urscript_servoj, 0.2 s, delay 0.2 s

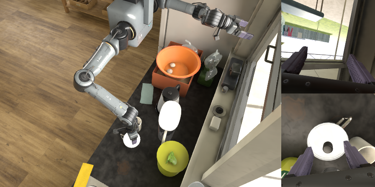R joints 86 95 -110 98 -66 -3 40, 299 -600 153, 0 0 -100, -79 62 0, 72. L joints 86 3 -61 82 10 -108 56, 670 25 660, 86 40 -32, -43 90 0, 94. Torso joints 621. Camera 574 -997 1326, -26 50 -82, 89 46 0
servoj([1.4998, 1.6606, -1.9117, 1.7047, -1.1601, -0.0462, 0.6985]) # right
rq_move(60) # right
servoj([1.4963, 0.0567, -1.0693, 1.4301, 0.1752, -1.8815, 0.9755]) # left
rq_move(0) # left
set_torso([0.621])

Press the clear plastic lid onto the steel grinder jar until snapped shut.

servoj([1.6457, 1.7270, -1.7918, 1.7710, -1.4280, -0.0394, 0.7075]) # right
rq_move(0) # right
servoj([1.4947, 0.0577, -1.0716, 1.4315, 0.1759, -1.8811, 0.9774]) # left
set_torso([0.623])
